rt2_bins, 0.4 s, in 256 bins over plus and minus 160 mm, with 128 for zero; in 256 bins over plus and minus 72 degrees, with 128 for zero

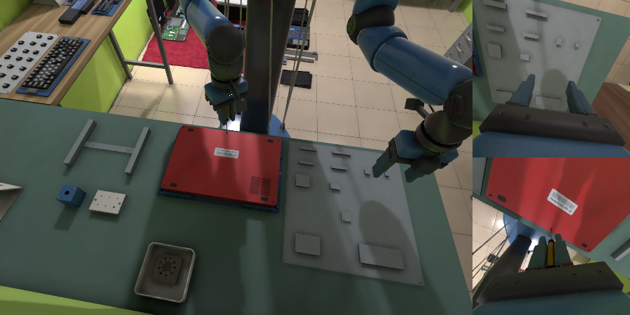R 346 -74 100, 0 -1 -100, 66 -75 0, 18. L 472 337 136, 0 1 -100, 0 100 1, 63. Base. Camera 789 14 633, -51 -7 -86, -16 99 2

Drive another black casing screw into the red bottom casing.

0 128 128 132 128 128 139 254 128 128 128 128 128 128 84 128 128 128
